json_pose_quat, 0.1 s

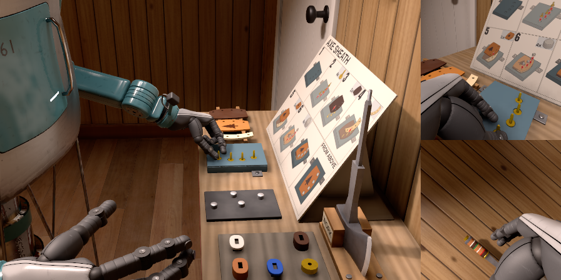R 416 -239 253, 45 89 9, 89 -45 5, 96, tips 15 -12 123, 21 106 124, 4 106 125. L 361 339 35, 64 -27 -72, -35 -93 4, 9, tips 15 -29 124, 15 -62 126, 7 -44 74. Base. Camera 584 -595 552, -22 86 -45, 97 25 -1
{"right": {"position": [0.416, -0.239, 0.253], "rotation": [0.373, -0.567, -0.368, -0.636], "gripper": 0.096, "thumb": [0.015, -0.012, 0.123], "index": [0.021, 0.106, 0.124], "middle": [0.004, 0.106, 0.125]}, "left": {"position": [0.361, 0.339, 0.035], "rotation": [0.085, 0.913, -0.160, 0.365], "gripper": 0.009, "thumb": [0.015, -0.029, 0.124], "index": [0.015, -0.062, 0.126], "middle": [0.007, -0.044, 0.074]}, "base": [0.000, 0.000, 0.000]}

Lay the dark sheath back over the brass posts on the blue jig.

{"left": {"position": [0.361, 0.339, 0.039], "gripper": 0.006, "thumb": [0.015, -0.031, 0.124]}}
